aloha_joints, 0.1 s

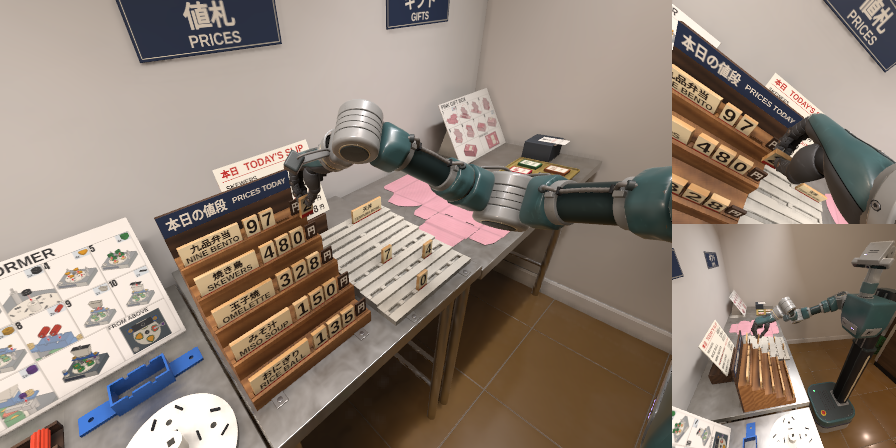R joints 62 17 -49 100 18 -93 49, 646 5 226, 28 0 -96, 96 1 28, 3, tips 15 38 124, 24 56 125, 6 57 125, -10 42 56, -22 42 51. Torso joints 688. Base. Camera 152 292 519, 68 -49 -54, -63 -77 -9
[1.086, 0.289, -0.851, 1.739, 0.308, -1.619, 0.854, 0.03, 0.015, 0.038, 0.124, 0.024, 0.056, 0.125, 0.006, 0.057, 0.125, -0.010, 0.042, 0.056, -0.022, 0.042, 0.051, 0.688, 0.000, 0.000, 0.000]

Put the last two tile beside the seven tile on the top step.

[1.124, 0.206, -0.877, 1.601, 0.274, -1.557, 0.857, 0.00, 0.017, 0.054, 0.118, 0.022, 0.047, 0.122, 0.006, 0.049, 0.122, -0.010, 0.042, 0.056, -0.021, 0.041, 0.051, 0.688, 0.000, 0.000, 0.000]
